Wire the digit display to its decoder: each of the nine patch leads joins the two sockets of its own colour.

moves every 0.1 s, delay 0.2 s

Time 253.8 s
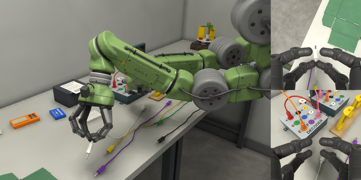C526 R501612492497565576600500504011t518486631i518514630m482516647r482484647e577566465 L467603394483586453406500534012t518514631i518486630m482493644r482507644e550575411

R504509497500503500500
R507517496500506500500
R509525494500508500500
R509528493500508500500
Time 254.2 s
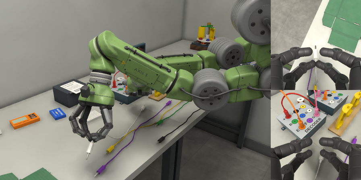C526 R502616491501564576600500499011t518486631i518514630m482516647r482484647e576566464 L467603394483586453406500534012t518514631i518486630m482493644r482507644e550575411

R507524494500506500500
R505520496500503501500
R503517497
R502511498
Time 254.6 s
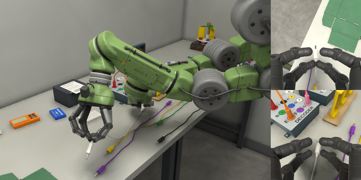C526 R505626489508564577600500490011t518486631i518514630m482516647r482484647e572567463 L467603393483586453406500534012t518514631i518486630m482493644r482507644e550575411

R502504499500501500500
hold
hold
hold
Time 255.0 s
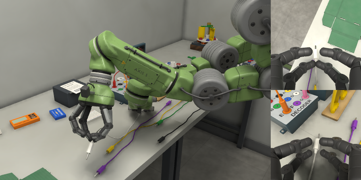C526 R505631488508564577599500489011t518486631i518514630m482516647r482484647e571568462 L467603394483586453406500534012t518514631i518486630m482493644r482507644e550575411

hold
Rm500481492r500519492
hold
R501499500
hold
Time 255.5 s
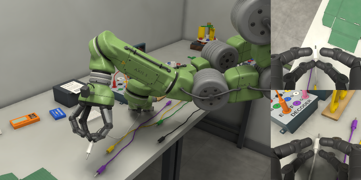C526 R505631488508564577599500489011t518486631i518514630m482508644r482492644e571568462 L467603394483586453406500534012t518514631i518486630m482493644r482507644e550575411

hold
hold
hold
hold
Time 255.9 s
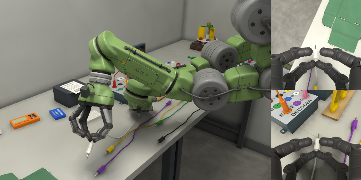C526 R505631488508564577599500489012t518486631i518514630m482506643r482495643e571567462 L467603394483586453406500534012t518514631i518486630m482493644r482507644e550575411

hold
hold
R502492501496500501500
R502484503491501503500 L501498502
R504477505488501506500r500508496 L501496508502499501500
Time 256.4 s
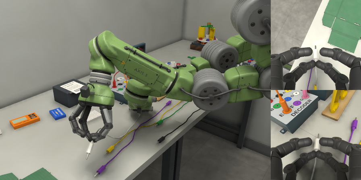C526 R505630488508566575599500489012t518486631i518514630m482506643r482494643e572568462 L467603393483586453406500534012t518514631i518486630m482493644r482507644e550575411

R505472507487501509500 L500494515505499501500
R506469508487501512500 L498492521507498501500
R506469508488501513500 L496491526508497502500
R506470509489501514500 L496491529509496502500
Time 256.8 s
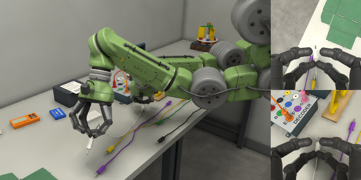C526 R506621490501578563599509487012t518486631i518514630m482506643r482494643e579570467 L467602398483588457405498533012t518514631i518486630m482493644r482507644e549574412

R506470510490501515500 L496491531509496502500
R506470510490501515500 L496490531509496502500
R506471510490501514500 L496490531510497501500
R506472510489501514500 L496490531510497501500
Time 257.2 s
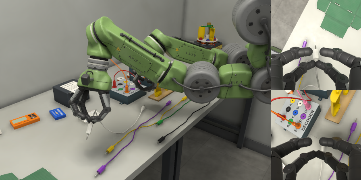C526 R508606494480586547594531483012t518486631i518514630m482506643r482494643e594575475 L464598413483593468404491525012t518514631i518486630m482493644r482507644e544569415

R506473510489501514500 L496491532510496502500
R506475515489500512500 L497494534509496502500
R507479521489500508500 L498497537509496501500
R509484529488500503500 L499501541508495500500
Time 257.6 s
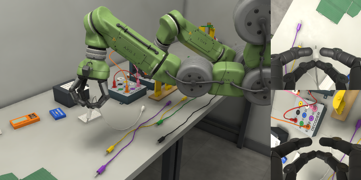C526 R510595498463587533585546476012t518486631i518514630m482506643r482494643e601577480 L462595428483597481403486518012t518514631i518486630m482493644r482507644e539567418

R510489537488499499500 L500505545508494499500e492496513
R511492543487498495500 L501508548507494499500
R511494547487498493500 L503509550507493499500
R512495548487498492500 L503511551507493498500
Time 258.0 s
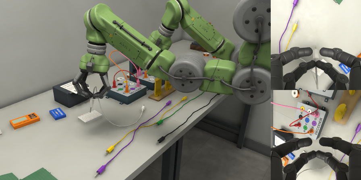C526 R513590511461590519585543470012t518486631i518514630m482506643r482494643e602575486 L462596444485598489401486510012t518514631i518486630m482493644r482507644e536566422

R512495548487498492500 L502510551507493498500
R512495548488498493500 L502510550507493498500
R512495548488498493500 L503510550507494498500
R513496547487498493500 L504509550507494499500
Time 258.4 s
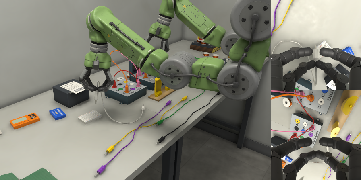C526 R518588534473596496591524465012t518486631i518514630m482506643r482494643e596563503 L463602470490599498401490496012t518514631i518486630m482493644r482507644e530569433

R513497547488498494500 L505507548507494499500
R516500546489498496500 L508502544509496499500
R520504545489499498500 L512495540511499500500
R524509543490500501500 L517486533514502501500
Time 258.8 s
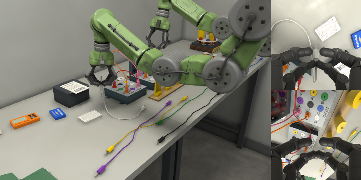C526 R523587551481596479593511465012t518486631i518514630m482506643r482494643e592553516 L464605489492600506401493488012t518514631i518486630m482493644r482507644e527571440

R526512541491500504500 L522479528515505501500
R522515532491500505500 L526480526515506500500
R515515521492501505500 L528483527514505500500
R503516504493501504500 L530492529511503500500
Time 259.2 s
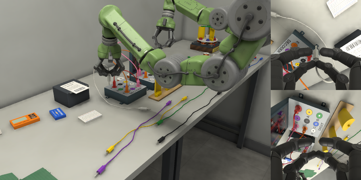C526 R533591569479591464593507465012t518486631i518514630m482506643r482494643e594548531 L472599504493596525401495491012t518514631i518486630m482493644r482507644e529574443

R492516487494501503500 L532500530508501500500
R483515472495501502500 L533509530506500500500
R478516465495501502500 L531514529505500500500
R479518469496501501500 L525518525504499500500
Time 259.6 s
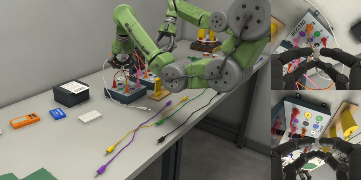C526 R531599567474585454592508463012t518486631i518514630m482506643r482494643e595554535 L488598519493591540400496494012t518514631i518486630m482493644r482507644e537580445

R482521478498500501500 L518521521
R485524487499500501500 L510524516
R488525494 L503524512
R493515497 L500515506
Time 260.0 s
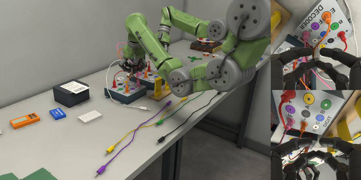C526 R524607558473582450592508462012t518486631i518514630m482506643r482494643e593560531 L496605529493590543400496493012t518514631i518486630m482493644r482507644e541584447

R498504498 L501505501
L501499498501500500500
hold
hold
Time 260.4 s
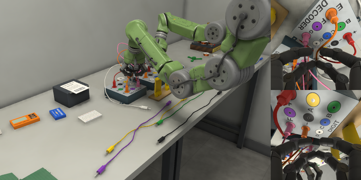C526 R521613557472582450592508462012t518486631i518514630m482506643r482494643e591562531 L496611531493590543400496493012t518514631i518486630m482493644r482507644e542586447

hold
hold
L500500499
R500499498 L499500498
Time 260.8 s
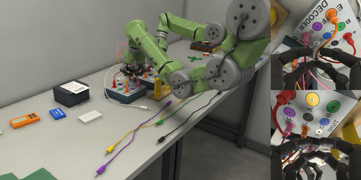C526 R521613557472582450592508462012t518486631i518514630m482506643r482494643e591563531 L496611531493590544400496493012t518514631i518486630m482493644r482507644e542586447

hold
hold
hold
Rm500510504r500489504
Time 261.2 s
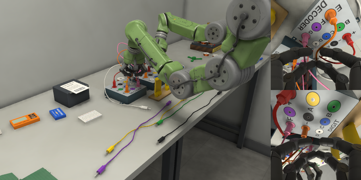C526 R521613557472582450592508462012t518486631i518514630m482506643r482494643e591563531 L495611531493590544400496493012t518514631i518486630m482493644r482507644e542586447

hold
hold
Rm500505501r500496501
hold
hold
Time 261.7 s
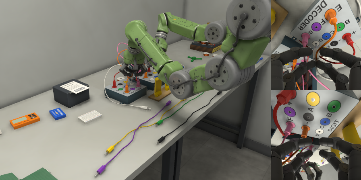C526 R521613557472582450592508462012t518486631i518514630m482515647r482484646e591563531 L495611531493590544400496493012t518514631i518486630m482493644r482507644e542586447

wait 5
R501499498
hold
hold
hold
R501494499 L502491498
R501488499 L504481496499500500500
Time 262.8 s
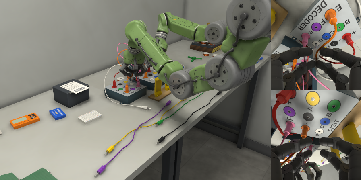C526 R521613557472582450592508462011t518486631i518514630m482516647r482484646e591563531 L495611531493590544400496493012t518514631i518486630m482493644r482507644e542586447

R501482499502500499500 L505472495498501500500
R501479498 L506466495497501500500
R501478498502500500500 L506464495
R501485499 L504476497
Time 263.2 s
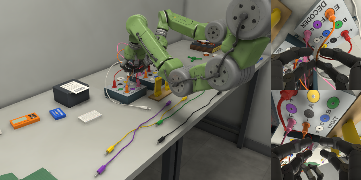C526 R521609557473583451592508462011t518486631i518514630m482516647r482484646e591561531 L497604530494590542400496493012t518514631i518486630m482493644r482507644e542584448

R501494499 L502492498499500500500
hold
hold
L500499499
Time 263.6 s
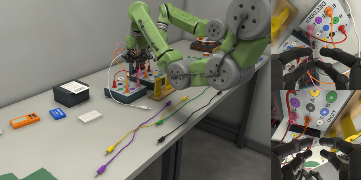C526 R521603557473584453592509462011t518486631i518514630m482516647r482484646e591559530 L498595528494591540400496494012t518514631i518486630m482493644r482507644e541579450

hold
hold
hold
hold
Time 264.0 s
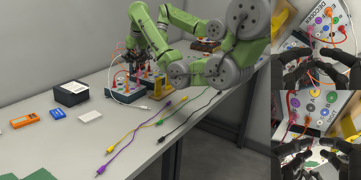C526 R521603557473584453592508462011t518486631i518514630m482516647r482484646e591559530 L498595529494591540400496494012t518514631i518486630m482493644r482507644e541579450

hold
R501497499 L501496498
R501494498501500500500 L502491497
R500489498502500499500 L502485496498501500500
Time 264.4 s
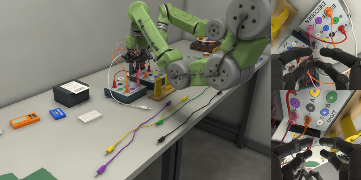C526 R521603557473584453592508462011t518486631i518514630m482516647r482484646e591559530 L498595529494591540400496494012t518514631i518486630m482493644r482507644e541579450

R499485498503499499500 L501480495497501501500
R496480497505499499500 L499476493495501501500
R494477496506499498500 L496475490493502501500
R491474495508499497500 L490477487491502501500
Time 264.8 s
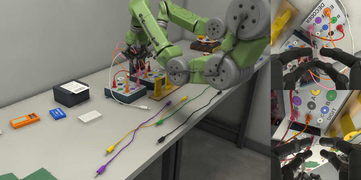C526 R520598557474586456592509463011t518486631i518514630m482516647r482484646e590556529 L498588527493592537400495495012t518514631i518486630m482493644r482507644e539573452

R488472494510499497500 L486480485489503501500
R484471493512499497500 L482484483486504501500
R482470492514499496500 L479486481484504501500
R482470492514499496500 L478487481484503501500
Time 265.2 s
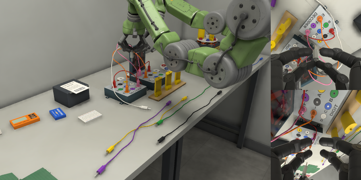C526 R515587555478592467593510465011t518486631i518514630m482516647r482484646e585548526 L493579521493597524400493500012t518514631i518486630m482493644r482507644e536558455

R484472492513499496500 L480489482485503501500
R491483495508499498500 L488493488491503501500
R498494497503500499500 L497497495497501501500
R501499499
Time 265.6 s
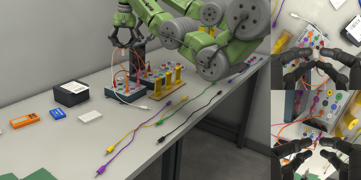C526 R508575553484598485594511469011t518486631i518514630m482516647r482484646e578539521 L484574513493600502400493507012t518514631i518486630m482493644r482507644e533543457

R502499500
hold
hold
hold
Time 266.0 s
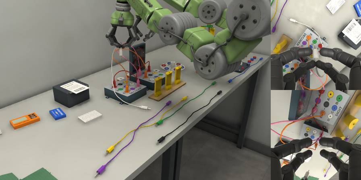C526 R508575553485598486594510469011t518486631i518514630m482516647r482484646e578539521 L484574513492600501401492507012t518514631i518486630m482493644r482507644e533543457

R502500499 L502499498
hold
hold
hold
